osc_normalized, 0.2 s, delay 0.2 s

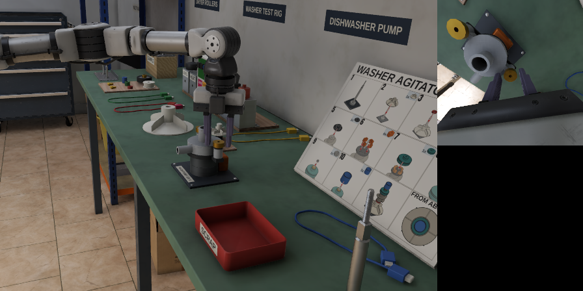R 882 -153 107, 1 1 -100, 95 -31 1, 38. Camera 719 -1073 448, 16 92 -35, 99 -16 4

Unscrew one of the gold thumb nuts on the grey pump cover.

[0.001, 0.004, -0.002, -0.006, 0.015, -0.650, 0.32]
